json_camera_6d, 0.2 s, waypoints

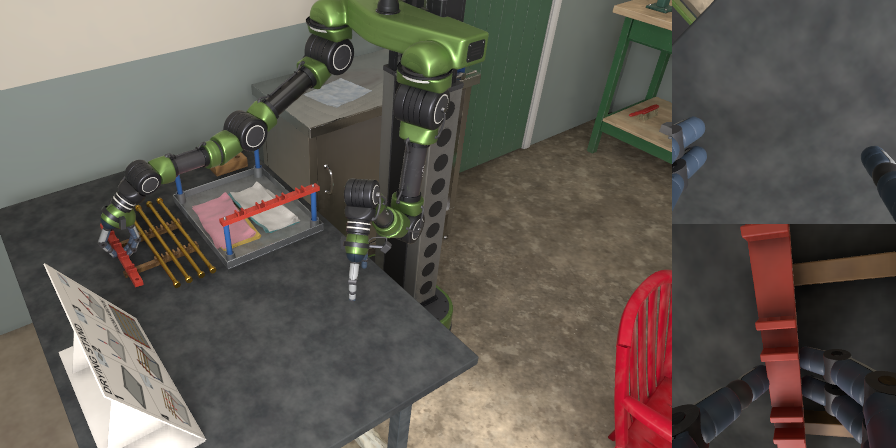R -607 77 1682, -14 84 52, 82 -20 54, 17, tips 0 -16 144, 12 17 147, -12 17 147. L 54 144 1569, 0 80 60, -18 59 -78, 113, tips 0 66 146, 12 -64 146, -12 -64 147. Base. Camera 1918, 0 -80 -61
{"right": {"position": [-0.607, 0.077, 1.682], "rotation": [-0.557, -0.499, 0.664, 0.819, -0.195, 0.540], "gripper": 0.017, "thumb": [0.000, -0.016, 0.144], "index": [0.012, 0.017, 0.147], "middle": [-0.012, 0.017, 0.147]}, "left": {"position": [0.054, 0.144, 1.569], "rotation": [0.983, 0.108, -0.149, -0.184, 0.595, -0.783], "gripper": 0.113, "thumb": [0.000, 0.066, 0.146], "index": [0.012, -0.064, 0.146], "middle": [-0.012, -0.064, 0.147]}, "base": [0.000, 0.000, 0.000]}

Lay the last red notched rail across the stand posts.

{"right": {"position": [-0.607, 0.058, 1.668], "rotation": [-0.557, -0.499, 0.664, 0.819, -0.194, 0.541], "gripper": 0.002, "thumb": [0.000, 0.000, 0.137], "index": [0.012, 0.002, 0.140], "middle": [-0.012, 0.002, 0.141]}, "left": {"position": [0.053, 0.144, 1.570], "rotation": [0.983, 0.105, -0.152, -0.184, 0.592, -0.785], "gripper": 0.113, "thumb": [0.000, 0.065, 0.146], "index": [0.012, -0.064, 0.147], "middle": [-0.012, -0.064, 0.147]}, "base": [0.000, 0.000, 0.000]}
